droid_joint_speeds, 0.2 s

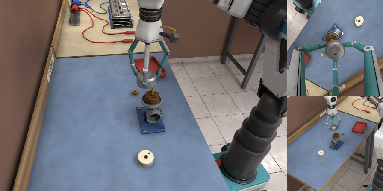R joints 107 37 -87 95 -80 99 -129, 518 -90 204, 0 0 -100, 99 14 0, 61, tips 0 -36 199, 32 19 199, -32 19 199. Torso joints 297. Camera 711 479 647, -23 -72 -66, -96 28 4

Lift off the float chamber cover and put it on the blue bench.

[-0.06, -0.14, -0.15, -0.71, -0.13, -0.09, -0.56, 0.74, 0.000, 0.000, 0.000, 0.000, 0.000, 0.000, 0.000, 0.000, 0.000, -0.002]
